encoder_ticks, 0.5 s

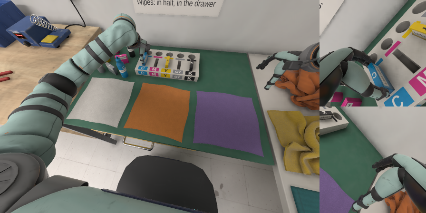R joints 123 96 -106 125 -126 65 -135, 520 -291 941, 0 0 -100, 100 0 0, 81, tips 13 -8 104, 18 86 105, 3 86 106. L joints 71 48 -39 89 73 -93 71, 666 191 866, 1 0 -100, -100 4 -1, 60, tips 12 -3 105, 18 -76 105, 4 -77 105. Torso joints 150. Base. Head 10 48. Camera 197 13 1240, 45 12 -89, 17 -98 -4
3445,3137,838,3473,610,2791,517,81,13,-8,104,18,86,105,3,86,106,2855,2596,1601,3062,2877,985,2852,60,12,-3,105,18,-76,105,4,-77,105,150,0,0,2048,2161,2595

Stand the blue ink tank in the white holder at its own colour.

3445,3137,838,3473,610,2791,517,80,13,-8,104,18,86,106,3,86,105,2842,2591,1597,3058,2860,1002,2845,46,14,-18,105,18,-67,105,5,-71,104,150,0,0,2048,2162,2595
